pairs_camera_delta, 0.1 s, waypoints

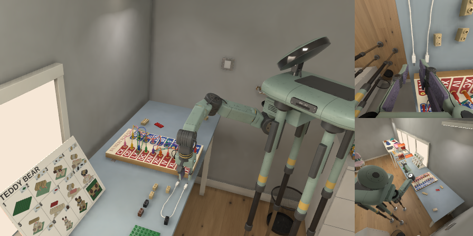R 41 276 1382, 2 77 63, -92 -24 32, 26. Base. Camera 1749, 7 -88 -47

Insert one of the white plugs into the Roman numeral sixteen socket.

position x=+0 y=+12 z=+4 rotation rx=+1.9 ry=+0.1 rz=-0.6 | base forward=+0 left=+0 turn_left=+0.0
